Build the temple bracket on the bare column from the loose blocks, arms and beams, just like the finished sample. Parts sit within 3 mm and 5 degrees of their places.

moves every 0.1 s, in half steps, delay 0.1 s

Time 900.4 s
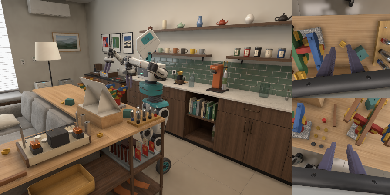C516 R384582781475591468422500562032e425557863 L459605691500600500578500438032e513550639

hold
hold
hold
B500500502
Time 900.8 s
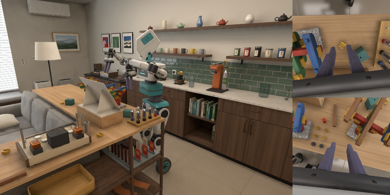C516 R384582781475591468422500562032e425557863 L459607690500600500578500438032e513551639

B499500507
B497500515
B495500524
R501496498 L503496499499498502500 B493500532
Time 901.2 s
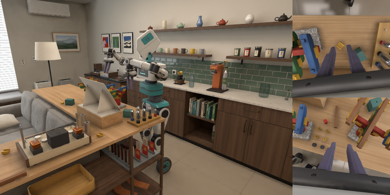C516 R384582776476591467419500558032e422557859 L463607688500600500581500441032e519551640

B492500539
L500500500500500500500 B491499546
L500502500 B490499553
R500500500 B489499559
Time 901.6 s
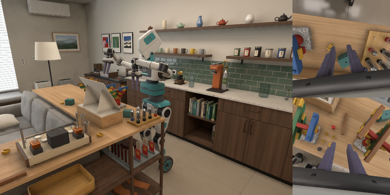C516 R387581761480591465413500548032e415557851 L476607684500600500588500452032e534550642

B488500564
B486500569
R501500498 B485499572
L502498501 B485499575
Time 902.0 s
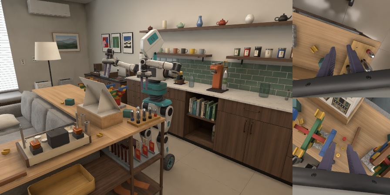C516 R395581736488591461404500529032e405557831 L498607679500600500596500471032e563550650

B485499578
B485499580
B485498580
L500500500 B484498580
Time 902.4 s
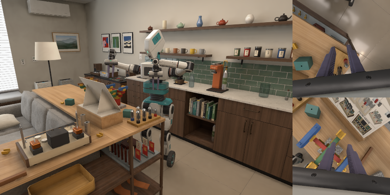C516 R414581708499591460400500502032e397557798 L529607681500600500600500498032e603550673

B484499579
B485499577
B486499574
B487499571
